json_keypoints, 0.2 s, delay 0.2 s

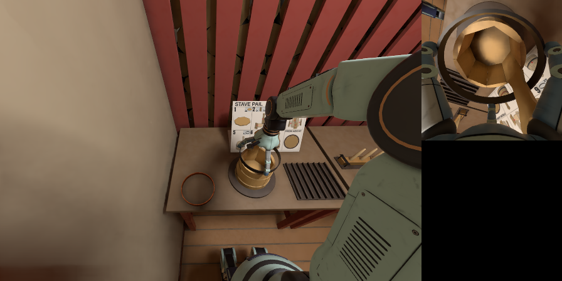R 413 -16 182, 0 0 -100, 100 1 0, 142, tips 0 -96 138, 82 46 138, -81 47 139. Base. Camera 51 209 700, 65 -1 -76, -2 -100 0
{"arm": {"points": [412.9, -15.8, 301.9, 331.9, -17.0, 181.9, 494.0, -15.1, 181.9], "thumb": [0.0, -95.9, 137.7], "index": [82.4, 46.4, 138.2], "middle": [-80.8, 46.8, 138.9]}, "base": [0.0, 0.0, 0.000]}

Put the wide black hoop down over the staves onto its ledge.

{"arm": {"points": [410.3, -15.6, 255.2, 329.8, -17.2, 134.9, 491.8, -14.9, 135.5], "thumb": [0.0, -85.5, 142.9], "index": [65.7, 36.9, 146.2], "middle": [-63.0, 36.9, 146.9]}, "base": [0.1, 0.0, 0.000]}
